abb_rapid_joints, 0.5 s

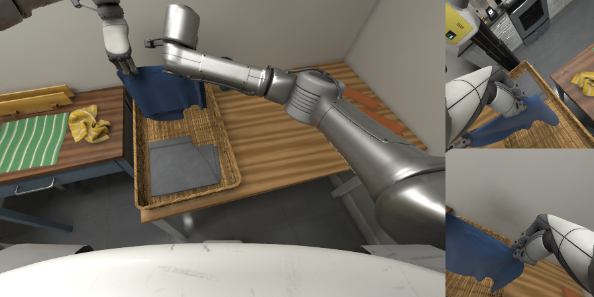R joints 70 11 -61 84 22 -84 73, 730 129 1137, 18 3 -98, 98 8 18, 0, tips 16 39 135, 27 53 136, 8 56 138, -11 52 132. L joints 85 52 -81 70 118 -103 -132, 681 318 1136, 18 4 -98, 96 20 18, 0, tips 16 -38 135, 26 -54 136, 7 -55 137, -11 -53 132. Torso joints 862. Base. Head 0 58. Camera 127 3 1546, 52 0 -85, 0 -100 0
T_ROB_R: MoveAbsJ [69.8,11.4,-61.3,84.0,22.2,-84.4,73.4], vmax, fine, tool0;
T_ROB_R: g_MoveTo 0.1;
T_ROB_R: Set_thumb [16.5,38.5,134.9];
T_ROB_R: Set_index [26.6,53.3,135.5];
T_ROB_R: Set_middle [7.8,56.3,138.0];
T_ROB_R: Set_ring [-11.0,51.9,131.8];
T_ROB_L: MoveAbsJ [85.4,52.2,-80.9,70.2,117.7,-102.9,-132.1], vmax, fine, tool0;
T_ROB_L: g_MoveTo 0.1;
T_ROB_L: Set_thumb [16.4,-37.7,134.9];
T_ROB_L: Set_index [25.8,-53.5,135.5];
T_ROB_L: Set_middle [7.1,-54.5,136.7];
T_ROB_L: Set_ring [-11.4,-52.7,131.8];
Set_torso [862.3];
Set_base [0.0,0.0,0.0];
Set_head [0.1,58.1];

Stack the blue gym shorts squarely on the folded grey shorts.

T_ROB_R: MoveAbsJ [67.8,10.7,-64.5,79.5,13.1,-76.1,76.7], vmax, fine, tool0;
T_ROB_R: g_MoveTo 0.0;
T_ROB_R: Set_thumb [22.4,82.8,111.0];
T_ROB_R: Set_index [17.3,28.9,122.7];
T_ROB_R: Set_middle [4.9,38.3,128.1];
T_ROB_R: Set_ring [-11.0,52.2,131.7];
T_ROB_L: MoveAbsJ [84.2,52.4,-81.6,72.0,111.7,-95.8,-132.5], vmax, fine, tool0;
T_ROB_L: Set_thumb [22.1,-82.0,111.9];
T_ROB_L: Set_index [17.6,-28.6,122.6];
T_ROB_L: Set_middle [5.1,-39.6,128.2];
T_ROB_L: Set_ring [-11.3,-51.9,130.8];
Set_base [0.1,-0.1,0.0];
